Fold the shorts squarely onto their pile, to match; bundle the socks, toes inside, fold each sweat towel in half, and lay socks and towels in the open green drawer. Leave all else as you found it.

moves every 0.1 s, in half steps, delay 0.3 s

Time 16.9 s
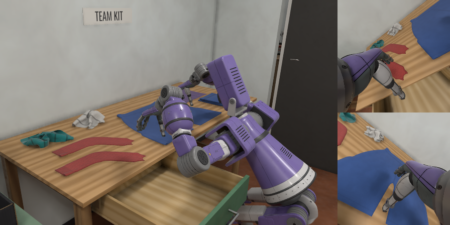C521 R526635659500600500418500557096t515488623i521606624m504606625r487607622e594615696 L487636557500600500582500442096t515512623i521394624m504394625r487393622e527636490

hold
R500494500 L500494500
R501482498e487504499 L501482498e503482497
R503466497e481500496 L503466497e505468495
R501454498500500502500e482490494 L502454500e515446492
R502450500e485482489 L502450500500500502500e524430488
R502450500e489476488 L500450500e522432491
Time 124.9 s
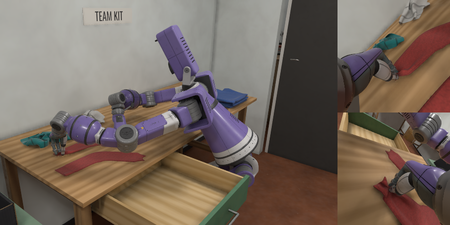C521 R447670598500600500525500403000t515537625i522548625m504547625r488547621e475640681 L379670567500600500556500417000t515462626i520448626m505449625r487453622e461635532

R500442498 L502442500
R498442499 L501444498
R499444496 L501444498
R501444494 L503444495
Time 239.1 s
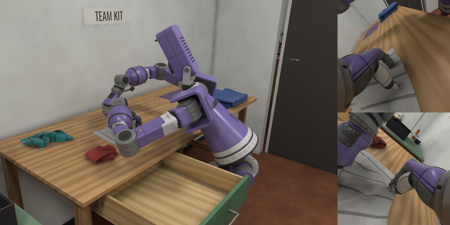C521 R424656645498600497445496417000t515538625i522550626m505550626r487547622e492604717 L460671625501600501449502414073t514497624i521409626m504409625r487408622e461642536

Lt501501500
Lt501499500m500499500
Lt501497500
Lt501496500m501499500
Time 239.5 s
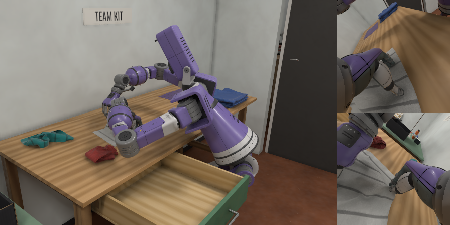C521 R424656645498600497445496417000t515538625i522550626m505550626r487547622e492604717 L460671625501600502449502414081t515504624i521408626m504408625r487407622e461642536

Lt500496500
Lt500496501
L500500500
L500496500t500497501m499500500
L500492500t500497500
L500488500
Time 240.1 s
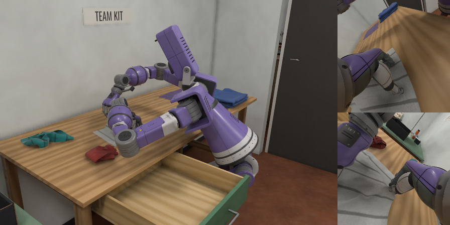C521 R424656645498600497445496417000t515538625i522550626m505550626r487547622e492604717 L460671625501600502449502414078t515501624i521408626m505407625r487407622e461642536

L500486498t499500500
hold
hold
hold
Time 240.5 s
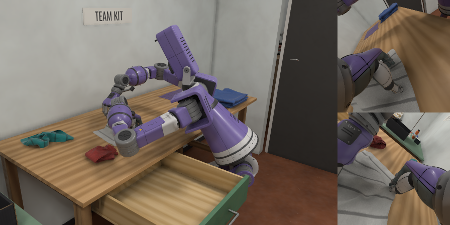C521 R424656645498600497445496417000t515538625i522550626m505550626r487547622e492604717 L460668625501600502449502414075t515498624i521408626m504407625r487407622e461641536

Li500499500m500501500
L497498495500504500500t500494500i500505500m500506500r500506500
L495498487500508500500t500489500i500511500m500512500r500512500
L492498483500508500500t500489500
L491500486500508500500t500496500i500504500m500505500r500505500
L493500489t500501500m501500500r500502500
